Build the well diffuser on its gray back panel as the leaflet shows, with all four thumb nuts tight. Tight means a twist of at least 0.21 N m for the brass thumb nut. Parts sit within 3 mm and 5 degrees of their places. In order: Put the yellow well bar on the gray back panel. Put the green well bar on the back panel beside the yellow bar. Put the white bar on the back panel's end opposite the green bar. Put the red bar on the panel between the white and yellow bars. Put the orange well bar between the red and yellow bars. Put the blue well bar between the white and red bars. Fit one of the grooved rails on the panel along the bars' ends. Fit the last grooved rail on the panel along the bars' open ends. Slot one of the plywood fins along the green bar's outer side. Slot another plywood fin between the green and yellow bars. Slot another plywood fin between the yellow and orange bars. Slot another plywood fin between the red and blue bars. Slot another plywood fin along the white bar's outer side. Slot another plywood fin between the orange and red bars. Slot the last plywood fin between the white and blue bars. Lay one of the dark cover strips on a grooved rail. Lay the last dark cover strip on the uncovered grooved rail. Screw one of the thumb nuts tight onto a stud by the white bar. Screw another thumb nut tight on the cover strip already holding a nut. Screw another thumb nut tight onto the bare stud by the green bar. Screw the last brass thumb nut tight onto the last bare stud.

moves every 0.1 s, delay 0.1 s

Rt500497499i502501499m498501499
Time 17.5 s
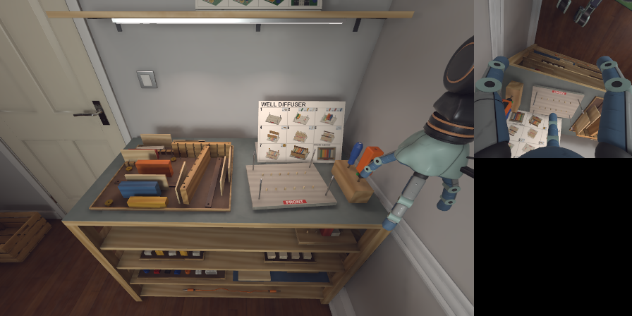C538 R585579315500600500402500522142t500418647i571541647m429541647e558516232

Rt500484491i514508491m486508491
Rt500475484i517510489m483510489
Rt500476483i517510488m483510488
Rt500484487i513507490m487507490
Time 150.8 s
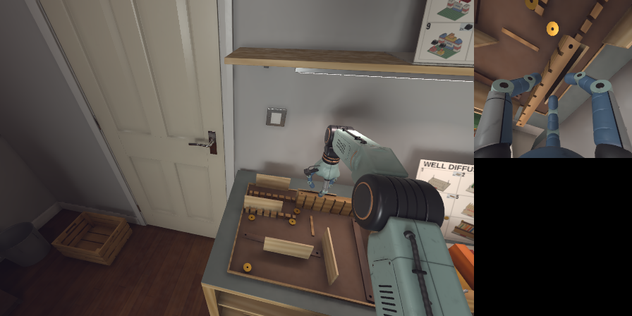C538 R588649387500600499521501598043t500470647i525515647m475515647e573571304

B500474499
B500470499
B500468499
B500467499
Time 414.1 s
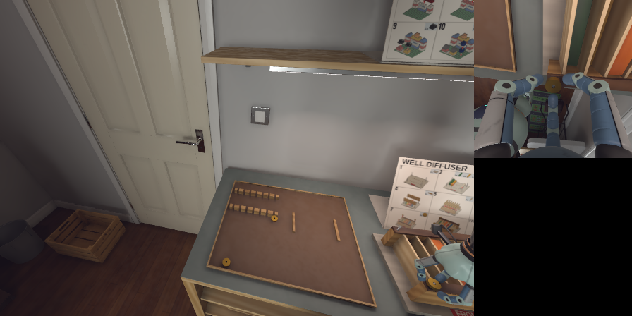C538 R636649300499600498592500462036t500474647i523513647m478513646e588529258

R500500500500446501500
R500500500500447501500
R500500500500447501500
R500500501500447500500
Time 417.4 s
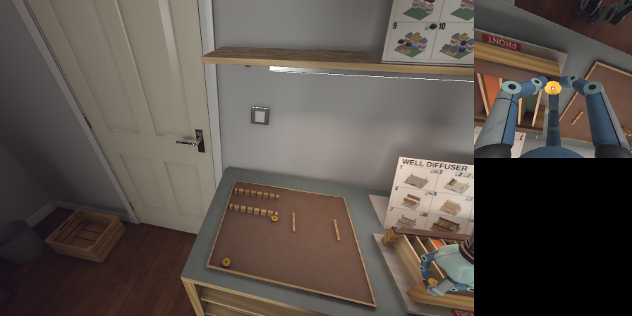C538 R637650300500600499424501565021t500482646i516509646m484510646e588529258

R500499500500552499500
R500499500500552499500
R500499500500552500500
R500499500500552500500
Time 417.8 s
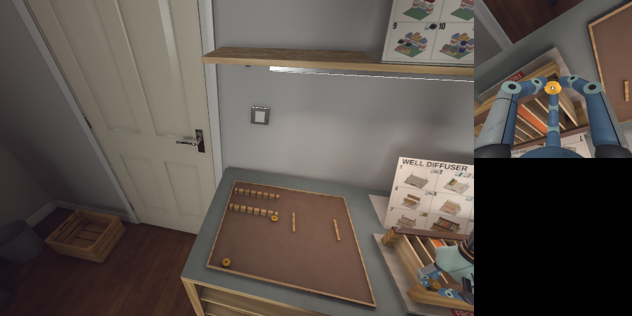C538 R637650300500600498493502600021t500482646i516509646m484510646e588529258

R500499499500552499500
R500499499500552499500
R500499500500552500500
R500499499500551500500m517486489
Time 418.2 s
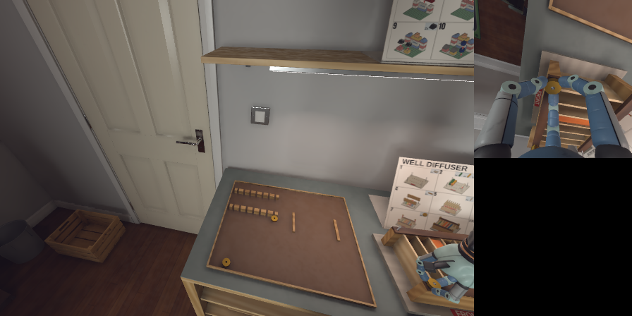C538 R637650300500600498567502575021t500482646i516509646m484510646e588529258

R500499499500551499500
R500499500500552499500
R500499499500552500500
R500499499500551500500
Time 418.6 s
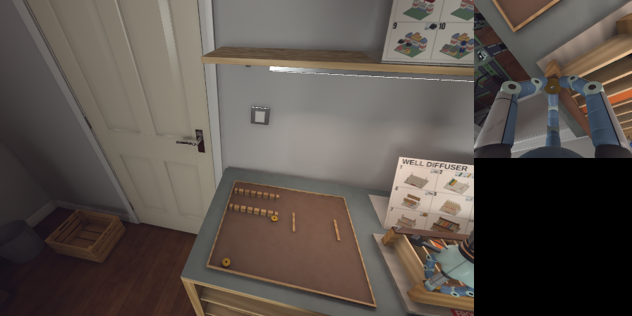C538 R637650300499600498600501505021t500482646i516509646m484510646e589529258

R500499500500551499500
R500499500500552499500
R500499500500552499500
R500499500500552499500m516485489
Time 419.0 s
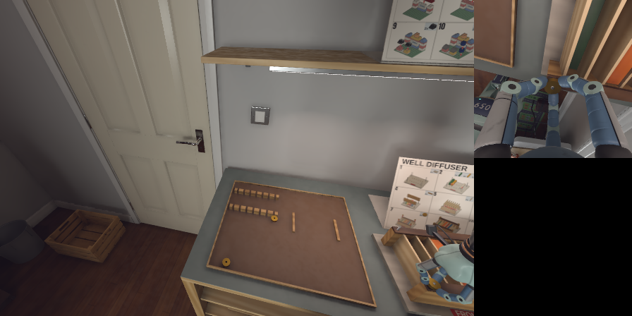C538 R637650300499600498574500432021t500482646i517508646m485511645e589529258

R500499500500552499500
R500499500500552500500i479492489m514483489
R501499500500548500500i478494489m513481489
R501499500500530499500
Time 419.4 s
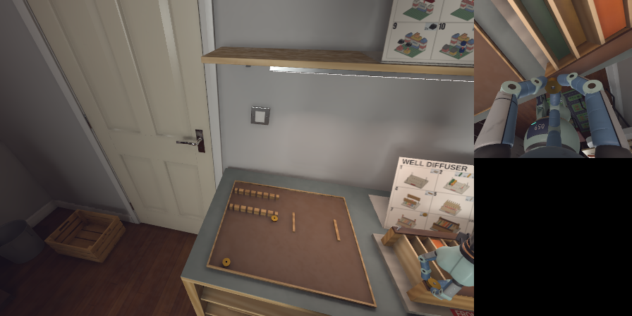C538 R637650300498600499506500400021t500482646i519504646m485509645e589529258

Rt500516492i476498489
Ri477501490
hold
Ri476502490m514482489
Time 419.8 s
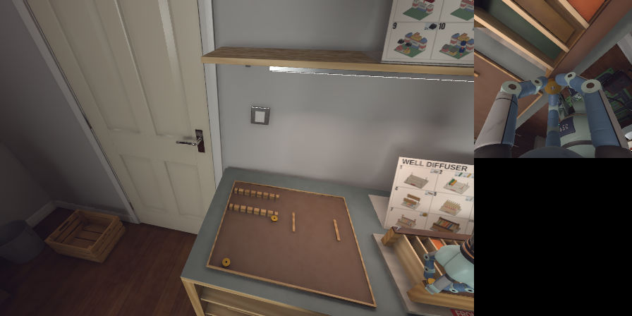C538 R637650300499600500498499400020t500482646i517503645m484510645e589529257

hold
R500499499500503500500i476503490m514481489
R500500499500515500500
R499500500500527500500i476504489m514480488
R499500500500532500500
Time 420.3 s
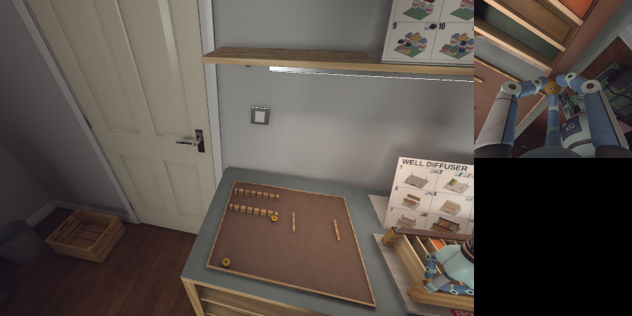C538 R637650300499600500477499403020t500482646i517504646m484510646e589529258

R499500500500531500500
R499499500499520500500i475506490m514478488
hold
R499500500500502500500m513476488
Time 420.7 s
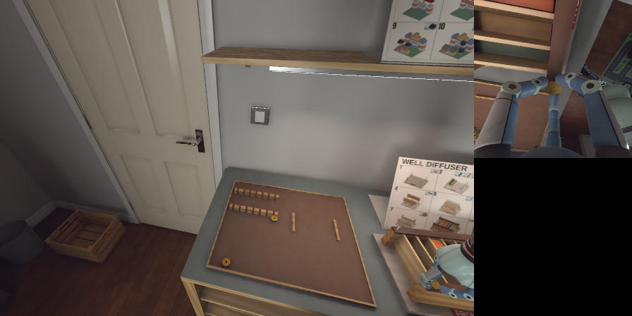C538 R637650300499600499450499413020t500483646i517504646m484512646e589529258

hold
hold
R499498500t500507497i487502496m509489495
R499497500500498500500t500499500i499500500m501500500
R499498500500482500500t500498500i502501500m498501500
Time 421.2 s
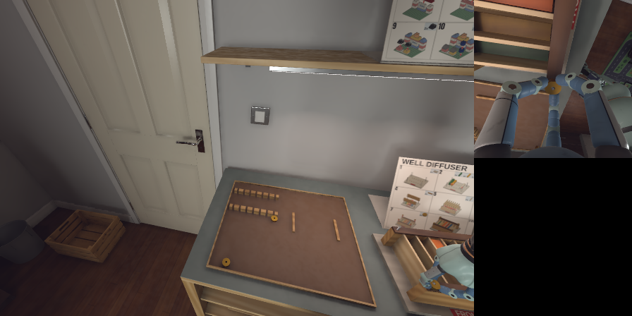C538 R637650300499600499452499412022t500482646i518504646m484513647e588529257

R499498499500465500500t500496500i503503500m496501500
R499499500500457500500t500494500i505506500m494502500
R499500500500455501500t500494500i504507500m495501500
R500500500500454501500m497500500
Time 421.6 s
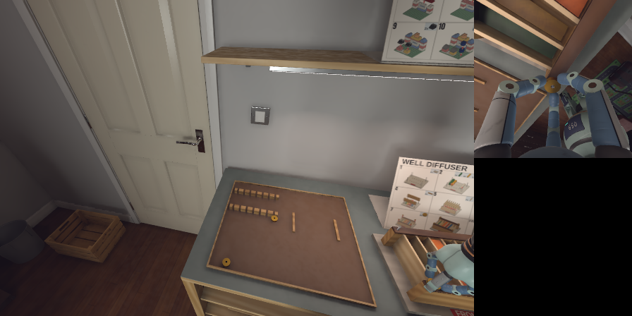C538 R636649300499600499511499401033t500476646i522509646m479514647e588529258

R501500500500455501500i501504500
R500500500500455500500
R500500500500454500500
R500500500500455501500
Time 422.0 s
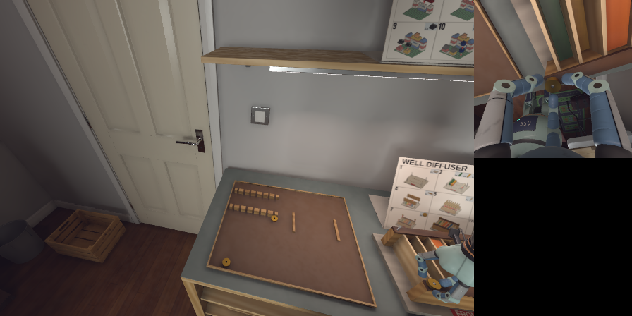C538 R637649300499600498566499425036t500474646i523512646m478513647e588529258

R500500500500458501500
R500500500500474501500
R500500500500492500500
hold
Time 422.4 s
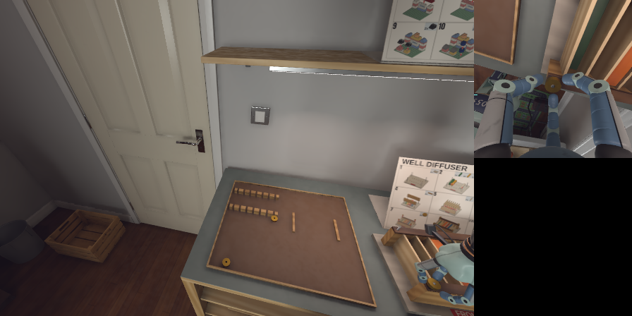C538 R637649300499600498593500464036t500474646i523513646m478513647e588529258

hold
R500502500t500505500i495498500m505497500
R499503501t500511500i490495500m510494500
R499503501t500511500i490495500m510494500
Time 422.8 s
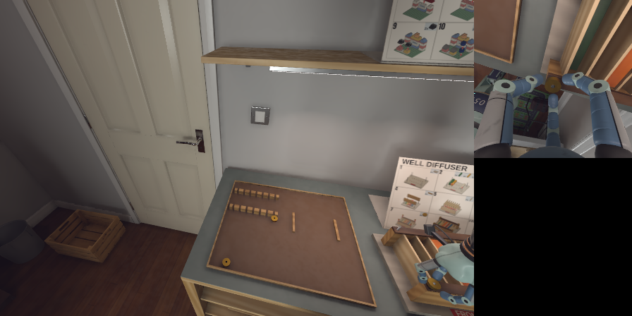C538 R637650300499600498593500465032t500476646i521512646m480512647e589529258

R500501500500504500500t500502500i497499499m503498499
R500501499500522500500t500505497i492495495m509494494
R500501500500542500500t500511493i484491490m516490489
R499500500500551500500t500515492i480489488m519487488
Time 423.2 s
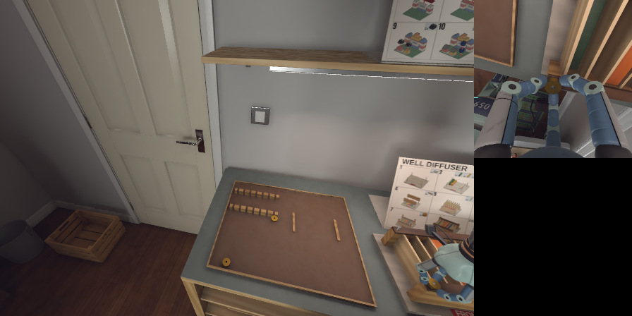C538 R637650300499600498583500444022t500481646i517509646m485511646e589529258

R500500501500549499500i480492489m516485489
R501499501500531499500i478495489m513483490
R500499500i478499490m512481490
Ri478501491m511479490
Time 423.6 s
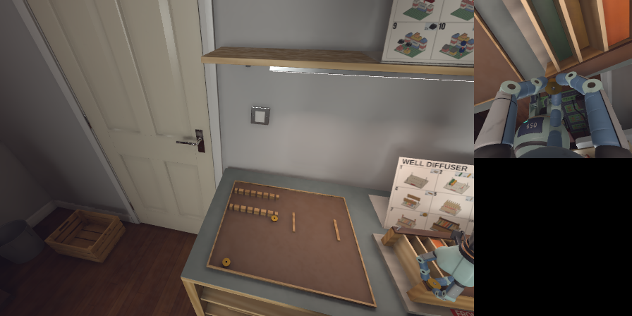C538 R636650300498600499540499408020t500482645i518503645m488514645e589529258

hold
Ri477503490m510478489
hold
R499499500500503500500i476504490m511477489
R499499500500515500500
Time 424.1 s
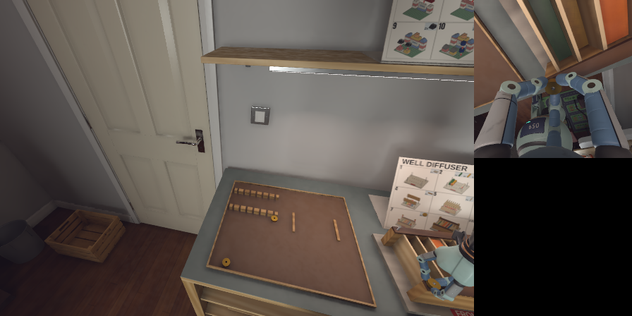C538 R636650301498600499539499408020t500482645i518504645m486512645e589529258

R499499499500527500500
R499499499500532499500i475506490m512477488
R499500499500532499500
R499499499500520500500t501513493i475508490m511474487
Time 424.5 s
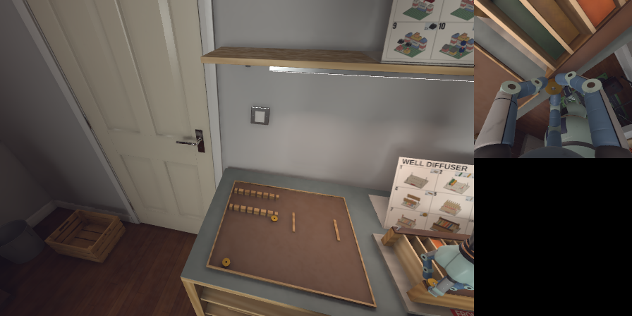C538 R636650301499600499495499400021t500483645i518502645m487514646e589529258

R499499499500508500500
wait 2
Rt500507497i488500496m506486495
Rt500500501i499500500m501500500
Rt500498500i502502500m498501500
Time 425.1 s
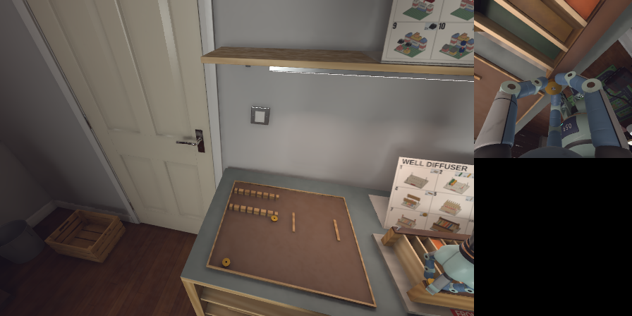C538 R636650301499600499492499400022t500482645i519501645m487514646e589529258

Rt500496500i503504500m495502500
Rt500494499i504507500m492501500
Rt500493500i503510501m491500500
Rt500495501i502510502m494499501
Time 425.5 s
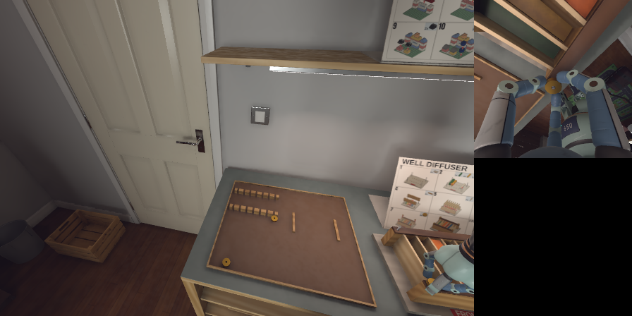C538 R636650300499600499491499400034t500475645i523507645m480516646e589529258

Rt500498501i500506501m496498501
R500498500i500503501
R500494500
R500490500i500501500
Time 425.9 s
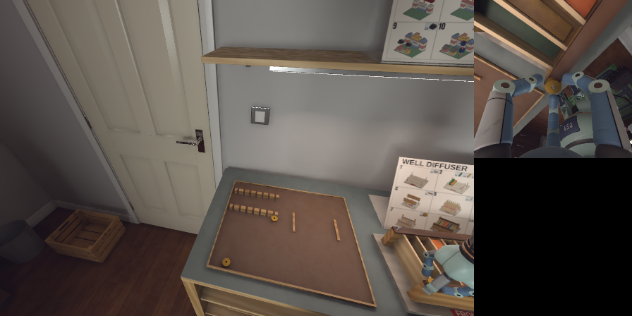C538 R636649300499600499491499400038t500473646i524513647m476514647e588529257

R500488500
R499485500500499500500
R497481501500496500500
R490484502500488500500
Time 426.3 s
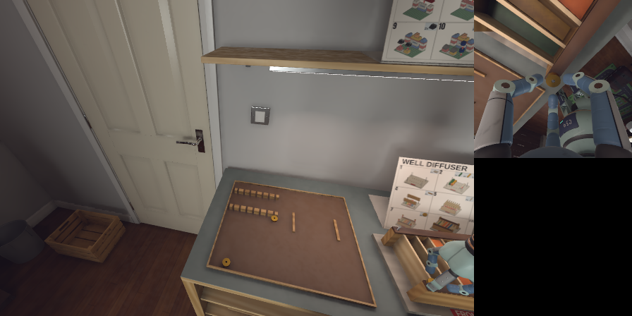C538 R636642301499600499494499400038t500473646i524513646m476514647e585526255

R481491504500477501500
R475498505500470501500
R473501506500467500500
R472503506500465501500
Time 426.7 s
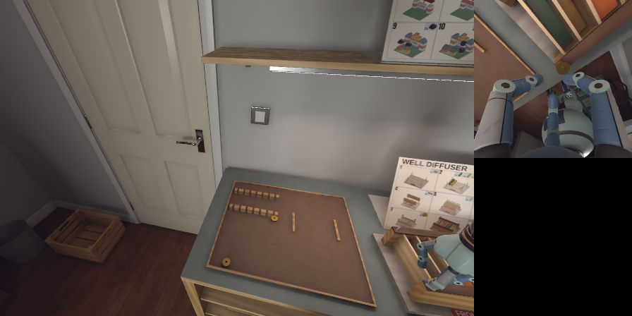C538 R627640302499600499529499404038t500473646i524513646m476514647e579524253

R471503506500464501500
R472504505500465501500
R471504505500464501500
R471504506500464501500
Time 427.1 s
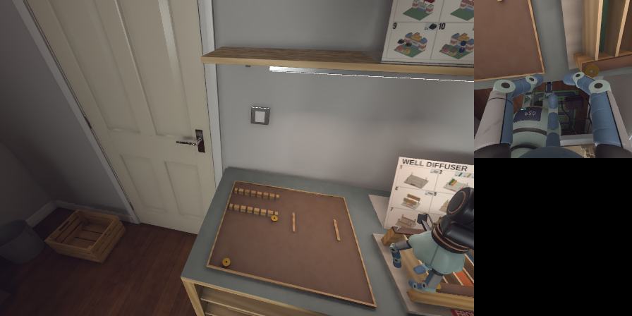C538 R615641305499600498575500433038t500473646i524513646m476514647e574522253

R471504506500465501500
R472504505500465501500
R472504505500465501500
R471505506500465501500
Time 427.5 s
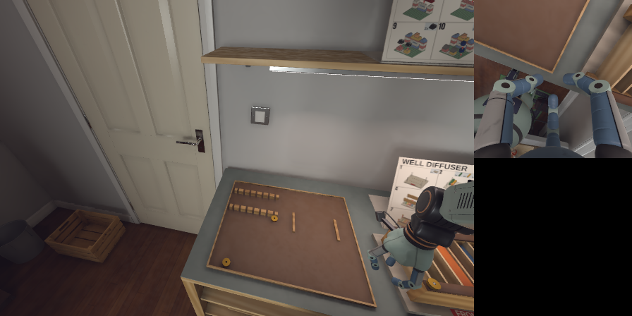C538 R600643307499600497599500490038t500473646i524513646m476514647e570521253

R472505506501465501500
R472504506501464501500
R471504505500465501500
R471505505500465501500
